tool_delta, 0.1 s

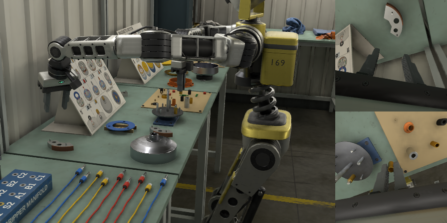R 67 460 1743, 0 100 0, 43 0 90, 12. L -344 423 1332, -19 94 27, -81 0 -58, 48. Base. Camera 560, 1 31 95, 100 -3 0

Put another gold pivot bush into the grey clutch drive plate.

R508456494500500500488 L500500500 B500500500
